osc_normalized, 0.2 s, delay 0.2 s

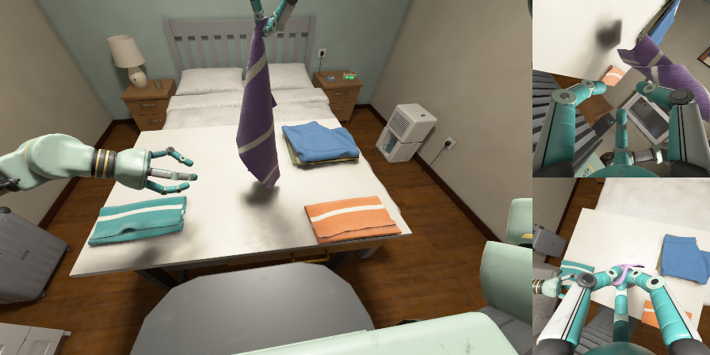R 587 -76 1344, 55 30 -78, -14 -89 -44, 0, tips 0 -7 147, 1 9 145, -7 4 148. L 472 142 1059, 20 -82 -54, 94 0 34, 50, tips 0 33 146, 29 -17 146, -29 -16 146. Base. Head -8 48. Camera 104 -10 1433, 66 -9 -74, -14 -99 0

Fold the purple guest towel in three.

[0.023, -0.012, 0.002, -0.083, -0.126, 0.020, 0.41, 0.000, 0.000, 0.000, 0.000, 0.000, 0.000, 0.000, 0.000, 0.000, 0.000, 0.000, 0.000, 0.000, 0.000, 0.000, 0.30, 0.000, 0.000, 0.000, 0.000, 0.000, 0.000, 0.000, 0.000, 0.000, 0.000, 0.000, 0.000, 0.000, 0.000]
